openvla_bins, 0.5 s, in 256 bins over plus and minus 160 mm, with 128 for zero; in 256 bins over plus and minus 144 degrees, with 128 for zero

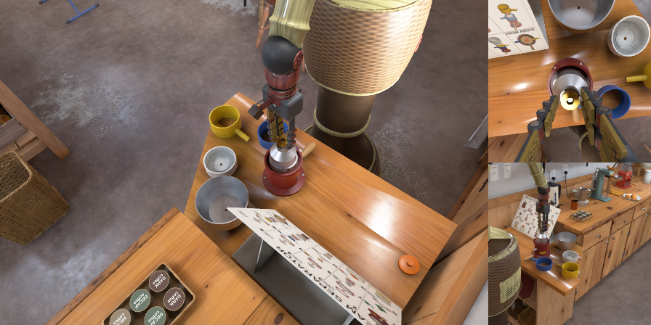R 107 -68 876, 11 55 83, -64 -60 48, 39. Base. Camera 921, -11 -54 -83

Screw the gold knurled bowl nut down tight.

128 128 128 128 128 128 0 128 128 128
